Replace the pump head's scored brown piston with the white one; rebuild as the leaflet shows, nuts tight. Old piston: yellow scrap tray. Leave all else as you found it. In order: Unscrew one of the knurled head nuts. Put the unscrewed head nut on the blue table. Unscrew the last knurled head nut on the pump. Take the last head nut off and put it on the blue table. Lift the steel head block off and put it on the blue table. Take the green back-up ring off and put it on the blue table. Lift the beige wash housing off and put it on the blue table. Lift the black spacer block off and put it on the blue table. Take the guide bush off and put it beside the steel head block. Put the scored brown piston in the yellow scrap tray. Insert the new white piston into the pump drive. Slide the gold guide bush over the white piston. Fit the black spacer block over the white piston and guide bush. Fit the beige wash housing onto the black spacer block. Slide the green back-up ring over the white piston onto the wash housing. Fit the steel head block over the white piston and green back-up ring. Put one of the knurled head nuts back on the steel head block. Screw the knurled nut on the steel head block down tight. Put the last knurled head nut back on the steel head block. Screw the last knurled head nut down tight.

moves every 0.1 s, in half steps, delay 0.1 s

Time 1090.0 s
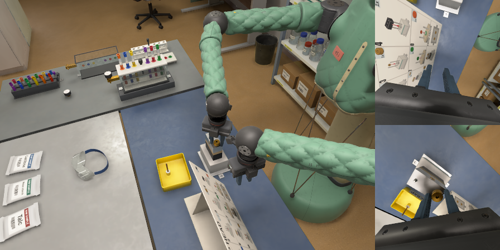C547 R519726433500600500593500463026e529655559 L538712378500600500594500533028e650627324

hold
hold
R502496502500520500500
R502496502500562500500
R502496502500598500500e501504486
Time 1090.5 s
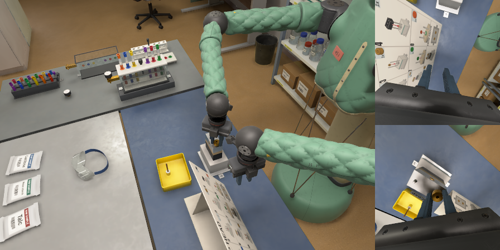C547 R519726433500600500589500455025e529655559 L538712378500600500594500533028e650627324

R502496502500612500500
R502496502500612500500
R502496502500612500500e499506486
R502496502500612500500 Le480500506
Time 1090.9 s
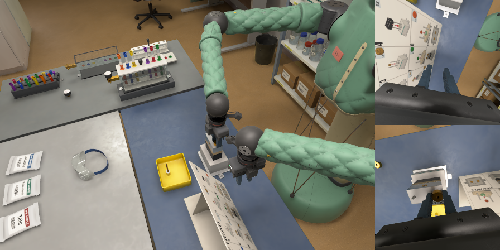C547 R519726433500600500522500402025e529655559 L538712378500600500594500533028e650627324

R502496502500614500500e501500484
R502496502500612500500
R502496502500614500500
R502496502500614500500e499506486
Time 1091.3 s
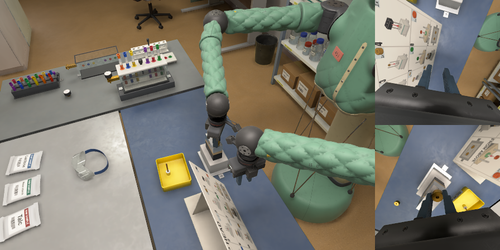C547 R519726433500600500455500411025e529654559 L538712378500600500594500533028e650627324

R502496502500614500500 Le482500505
R502496502500612500500e501500484
R502496502500614500500
R502496502500614500500
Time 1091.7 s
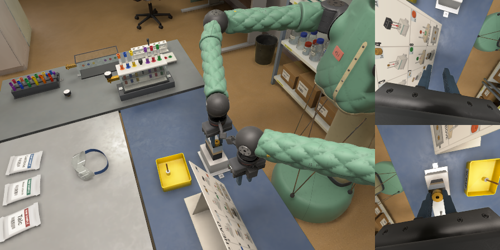C547 R519726433500600500404500470025e529654559 L538712378500600500594500533028e650627324

R502496502500614500500e501504486
R502496502500612500500
R502496502500614500500e501500484
R502496502500614500500
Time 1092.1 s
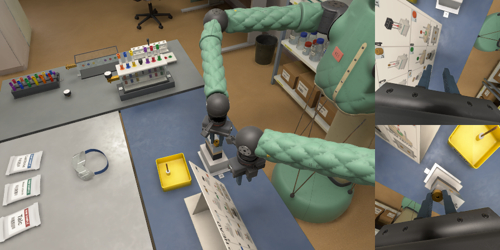C547 R519726433500600500418500557025e529652559 L538712378500600500594500533028e650627324

R502496502500612500500
R502496502500614500500e501504484
R502496502500614500500
R502496502500614500500
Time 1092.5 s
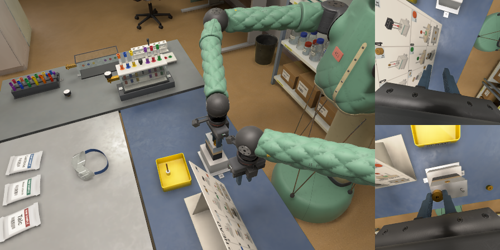C547 R519726433500600500473500596025e529652559 L538712378500600500594500533028e650627324

R502496502500614500500e499504486
R502496502500614500500
R502496502500612500500e501498484
R502496502500614500500
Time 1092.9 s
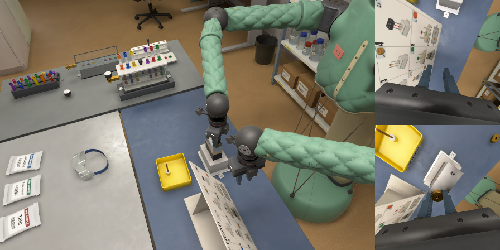C547 R519726433500600500551500586025e529650558 L538712378500600500594500533028e650626324

R502496502500612500500
R502496502500592500500e501502484
R502496502500550500500
hold
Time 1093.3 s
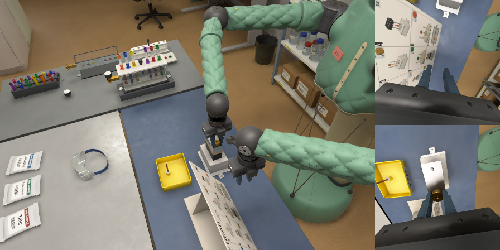C547 R519726433500600500594500533025e529649558 L538712378500600500594500533028e650627324

hold
hold
R502496502500500500510
R502496502500500500508
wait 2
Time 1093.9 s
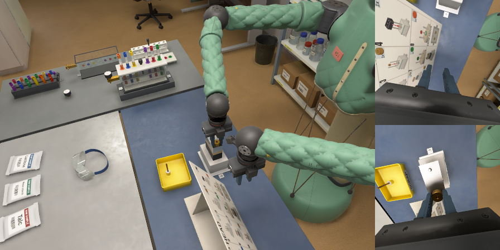C547 R519726433500600500595500530035e529648558 L538712378500600500594500533028e650627324

R502498504500478500500
R502498504500438500500
R500498504500404500500e499516486
R500498502500388500500
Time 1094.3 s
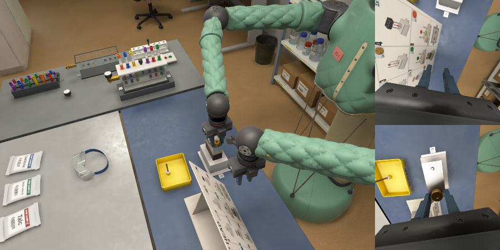C547 R519726433500600500588500547033e529649558 L538712378500600500594500533028e650627324

R502496502500386500500
R504498502500386500500e499522492
R502496502498386500500e499514492
R500496502500388500500
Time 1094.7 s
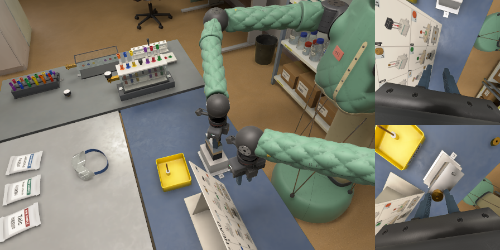C547 R519726433500600500528500596033e529651558 L538712378500600500594500533028e650627324

R500498504500388500500e501514488
R502498502500388500500
R502496502500386500500e499514488
R502494502500386500500
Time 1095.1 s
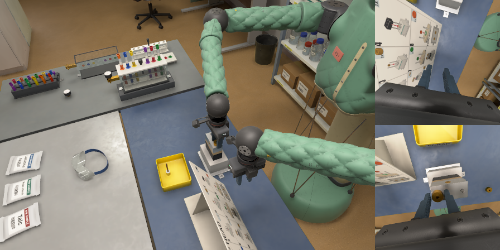C547 R519727433500600500451500587033e529652559 L538712378500600500594500533028e650628324

R502498504500386500500e501512488
R502502504500388500500
R500494502500386500500e499512488
R500492502500386500500
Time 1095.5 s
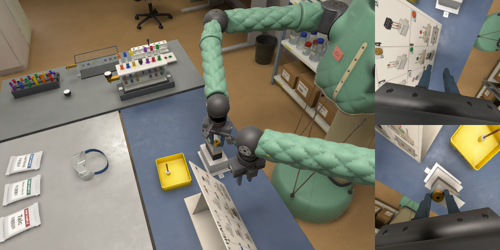C547 R519727433500600500401500517033e529653559 L538712378500600500594500533028e650627324

R502498504500386500500e501510488
R504502504500386500500
R502496502500388500500e499512488
R500492500500386500500
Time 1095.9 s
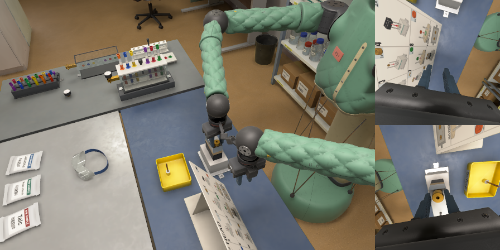C547 R519727433500600500420500440033e529654559 L538712378500600500594500533028e650627324

R502498504500386500500e501510488
R504502504500388500500
R500496502500388500500e499512490
R500492500498388500500
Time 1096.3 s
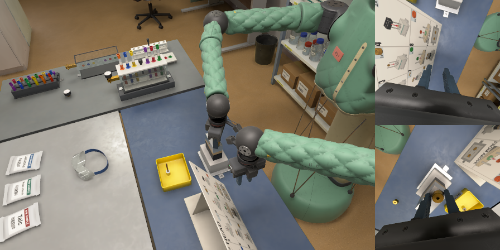C547 R519727433500600500487500401033e529655559 L538712378500600500594500533028e650627324

R502498504498388500500e499508490 Le481496508
R502502504500386500500
R500494502500386500500
R502496502500388500500e499512488
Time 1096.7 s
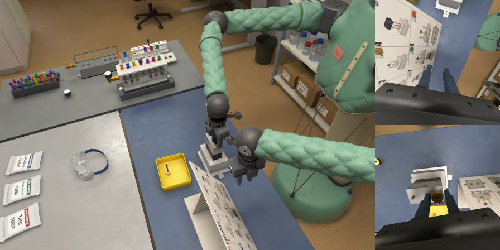C547 R519727433500600500554500416033e529655559 L538712378500600500594500533028e650626324

R502498504500408500500 Le486514501
R502496502500450500500e501502486
hold
hold
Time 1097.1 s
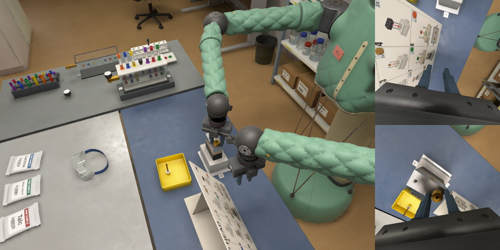C547 R519727433500600501593500464033e529655559 L538712378500600500594500533028e650627324

hold
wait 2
R502498504
hold
hold
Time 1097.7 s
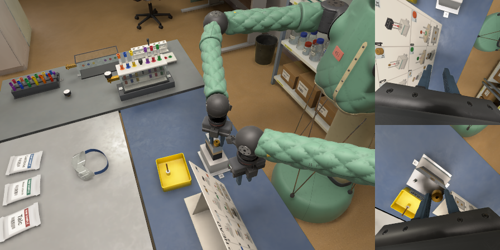C547 R519727433500600500593500463033e529655559 L538712378500600500594500533028e650627324

hold
R500496504500500500488
hold
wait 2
R502498502498520500500
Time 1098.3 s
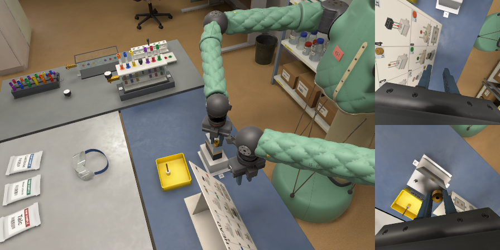C547 R519727433500600501593500463025e529655559 L538712378500600500594500533028e650627324

R502498502498562502495
R502498502500596500500e501506486
R502498502500610500500 Le484502505
R502498502500612500500
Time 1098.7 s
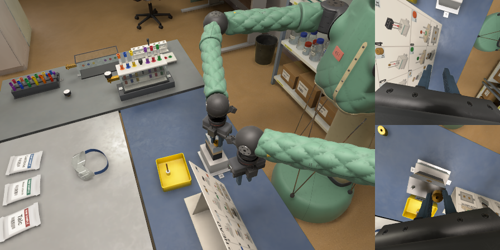C547 R519727433500600500566500425025e529654559 L538712378500600500594500533028e650628324

R502498502500612500500
R502498504500612500500
R502498504500612500500e499510488
R502498504500610500500 Le486506503
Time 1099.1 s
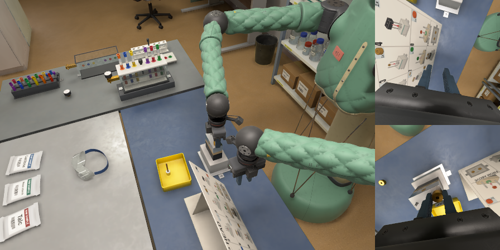C547 R519727433500600500501500400025e529655559 L538712378500600500594500533028e650627324

R502498504500612500500e501502484
R502498504500614500500
R502498504500612500500
R502498504500612500500e499506488
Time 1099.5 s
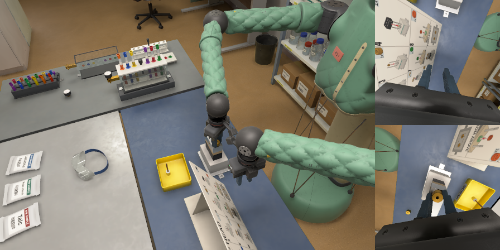C547 R519727433500600500430500429025e529654559 L538712378500600500594500533028e650628324

R502498504500610500500
R502498504500614500500e501500484
R502498504500616500500
R502498504500612500500
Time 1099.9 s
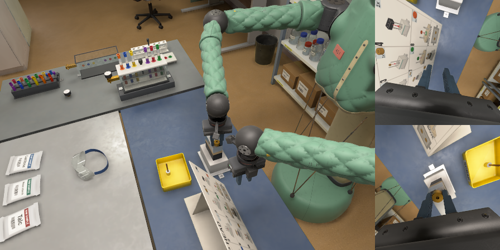C547 R519727433500600500400500500025e529653559 L538712378500600500594500533028e650626324

R502498504500614500500e501502486
R502498506500614500500 Le482500505
R502498504500612500500
R502498504500612500500
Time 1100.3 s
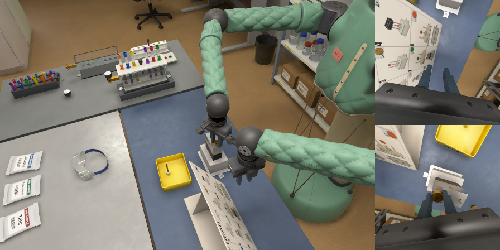C547 R519727433500600500438500579025e529651559 L538712378500600500594500533028e650626324

R504498504500612500500
R504498504500612500500e501508486
R504498504500614500500
R504498504500614500500
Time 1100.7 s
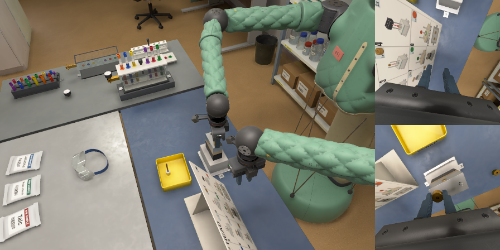C547 R519727433500600500512500599025e529651559 L538712378500600500594500533028e650628324

R504498504500614500500e499504488
R504498504500614500500
R504498504500614500500e501498484
R504498502500594500500
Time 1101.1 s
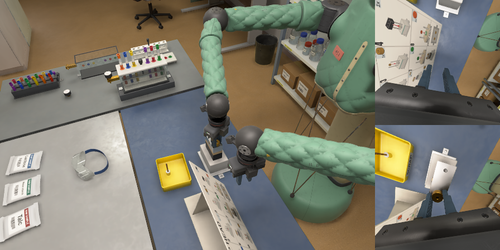C547 R519727433500600500580500560025e529650558 L538712378500600500594500533028e650626324

R502498502500552500500
hold
hold
hold
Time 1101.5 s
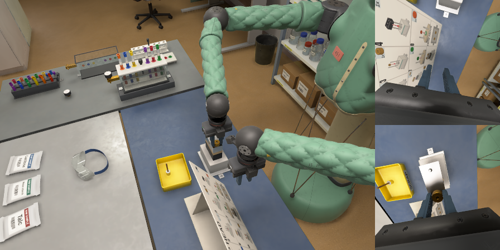C547 R519727433500600500595500531025e529650558 L538712378500600500594500533028e650627324

R502498502500500500510
R502498502500500500508
hold
hold
R502496502498478500500
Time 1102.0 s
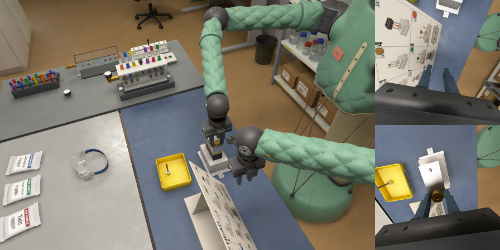C547 R519727433500600500595500531033e529650558 L538712378500600500594500533028e650627324

R502494504498438500500
R502494504500402500500e499514492
R502496502500388500500
R502498502500388500500e501510486
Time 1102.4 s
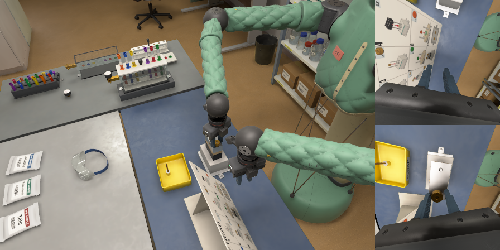C547 R519726434500600500570500571033e529651559 L538712378500600500594500533028e650627324

R502500502500388500500
R500494502500388502500e499514488
R500492502500390500500
R502498504500390500500e501512488
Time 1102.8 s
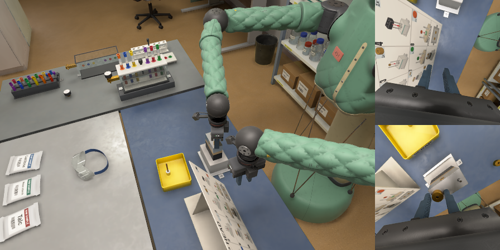C547 R519726433500600500489500599033e529652559 L538711378500600500594500533028e650626324

R504504504500386500500
R502494502500388500500e499512488
R500494502500386500500
R500496502500386500500e501510488
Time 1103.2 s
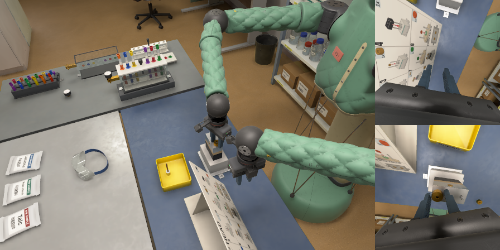C547 R519726433500600500427500569033e529653559 L538711378500600500594500533028e650627324

R502502504500388500500
R502494502500388500500e499512488
R502494502500386500500
R502498504500386500500e501508488
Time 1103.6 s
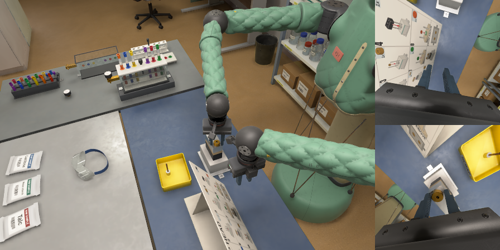C547 R519726433500600500400500496033e529654559 L538711378500600500594500533028e650627324

R502502504500388500500
R500494502500386500500e499512488
R500492500500386500500
R502498502500388502500e499510488 Le481496508
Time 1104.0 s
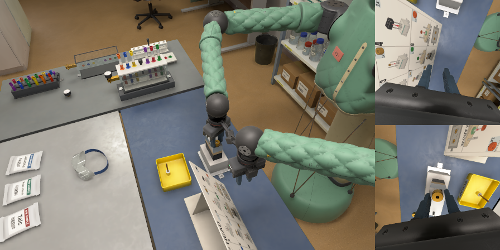C547 R519726433500600500434500425033e529655559 L538711378500600500594500533028e650627324

R504504504500390500500
R502496502498386500500e499510490
R500496502500386500500 Le484508503
R502496502500388500500e501504486
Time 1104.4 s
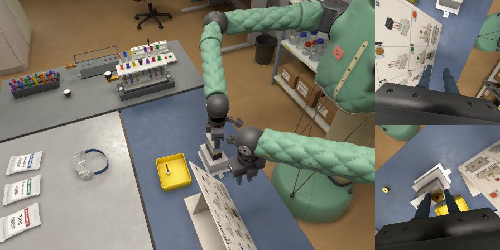C547 R519727433500600500507500400033e529655559 L538711378500600500594500533028e650625324

R504500504500388500500
R500490502498386500500
R502496504500386500500e499512490
R500498504500408500500 Le484504503
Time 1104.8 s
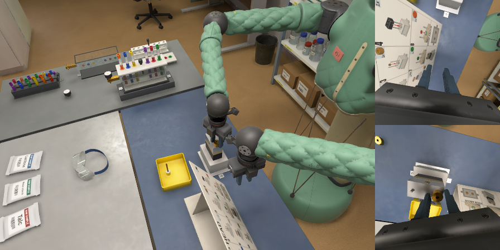C547 R519727434500600500582500443033e529656559 L538712378500600500594500533028e650626324

R500496502500450500500
Re501508486
hold
hold
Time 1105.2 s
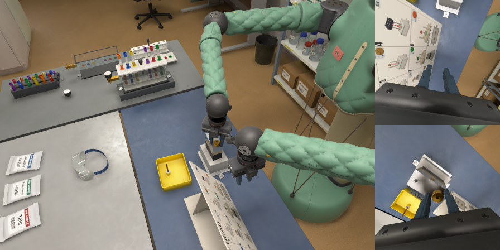C547 R519727433500600500593500463033e529655559 L538712378500600500594500533028e650628324

hold
R502498504498500500488
hold
hold
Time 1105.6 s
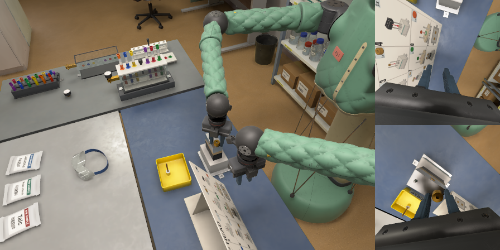C547 R519727434500600500593500463033e529655559 L538712378500600500594500533028e650627324

R502496502
hold
R502496502500500500495
R502496502500520500500
R502496502500562500500
R502496502500596500500e499508486
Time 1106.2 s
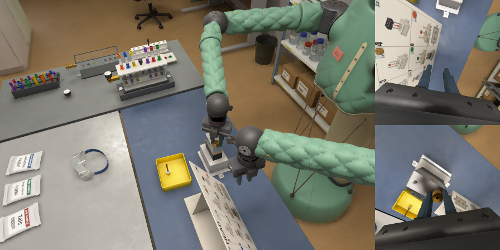C547 R519727434500600500585500447025e529656560 L538712378500600500594500533028e650627324

R502496502500612500500 Le482500505
R500496502500614500500e501502482
R500496502500612500500
R500496502500612500500
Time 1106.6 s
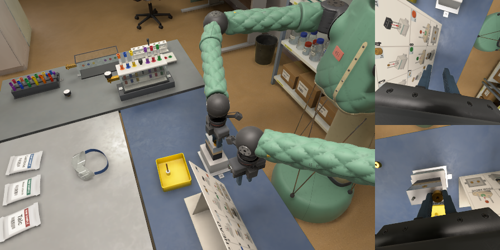C547 R519727433500600500531500405025e529655559 L538712378500600500594500533028e650627324

R500496504500612500500e499506488
R500496504500614500500 Le486502503
R500496504500614500500e501502486
R500496504500614500500
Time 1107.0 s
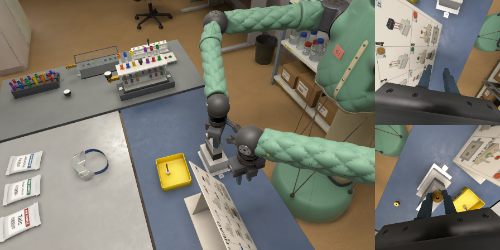C547 R519727433500600500454500411025e529655559 L538712378500600500594500533028e650626324

R502496504500612500500e501500486
R502496504498612500500
R502496506498614500500e499504490
R502496506498612500500
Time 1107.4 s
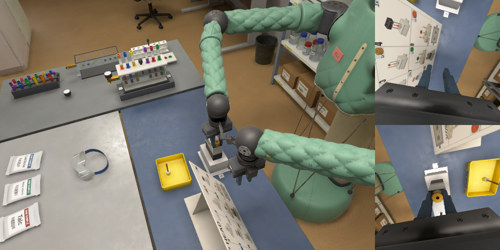C547 R519727433500600500404500471025e529654559 L538712378500600500594500533028e650628324

R502496506498614500500e501502488
R502496506500614500500
R504496506500614500500e501502484
R504496506500614500500
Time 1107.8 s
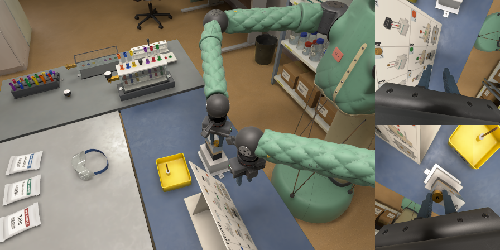C547 R519727433500600499413500548025e529653559 L538712378500600500594500533028e650628324

R504496506500614498500
R504496506500612498500e499506486
R504496504500614498500 Le482500505
R506496504500612498500e501500486
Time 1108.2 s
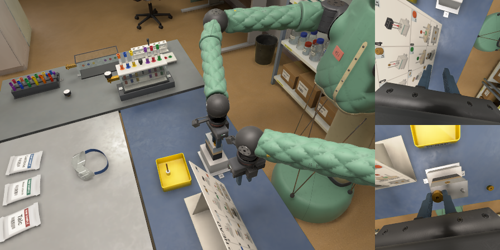C547 R519727433499600500474500596025e529653559 L538711378500600500594500533028e650627324

R506496504498614500500
R506496504498614500500
R504496504498614498500e501504486
R504496502498610498500
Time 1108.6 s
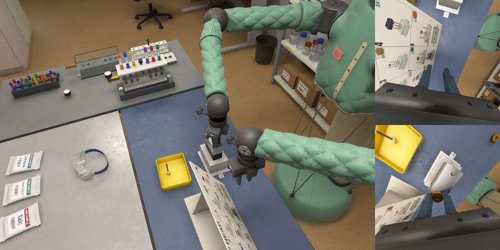C547 R519727433499600500551500586025e529651559 L538712378500600500594500533028e650627324

R504496502498614500500
R504496502498592500500
R504496502498552500500
R504496502498516500500
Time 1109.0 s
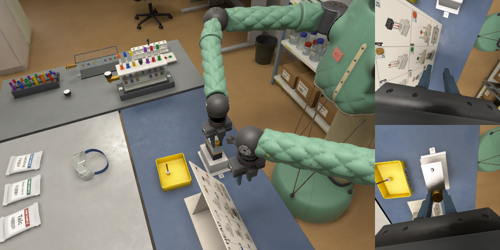C547 R519727434500600500594500533025e529650559 L538712378500600500594500533028e650628324

hold
hold
R502496502500500500500
hold
hold
hold
R502498502500500500500
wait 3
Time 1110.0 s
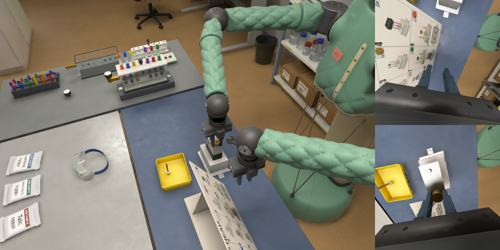C547 R519727434500600500595500530025e529651558 L538712378500600500594500533028e650628324

R502498502500500500510
R502498502500500500508
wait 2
R500496504500492500500
R502496504498456500500
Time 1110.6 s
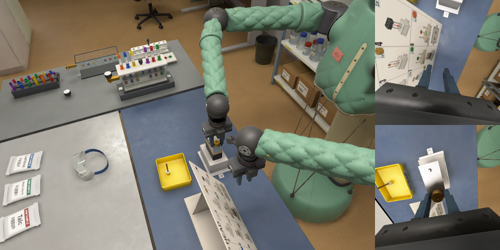C547 R519727433500600501595500531033e529651558 L538712378500600500594500533028e650628324

R504496502498418500500e499518490
R504496502500396500500
R502496502500390500500e501510486
R500498502500388500500 Le482506505
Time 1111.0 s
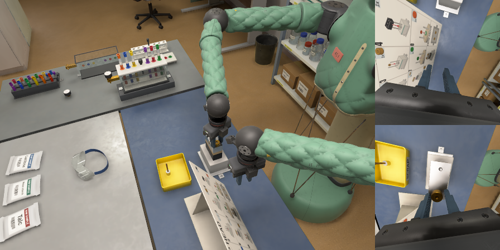C547 R519727433500600500570500571033e529652559 L538712378500600500594500533028e650628324

R500496502500386500500
R502492502500386500500
R502500504500386500500
R502498504500388500500e499520492
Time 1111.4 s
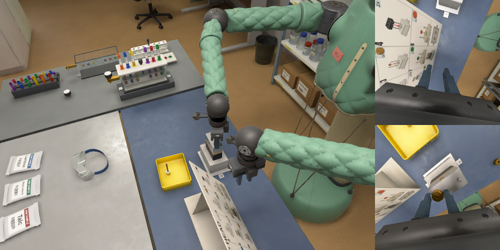C547 R519727433500600500498500600033e529652559 L538712378500600500594500533028e650628324

R500498502500388500500
R502496502500388500500e501508486
R502498502500386500500
R502496502500386500500e499512490
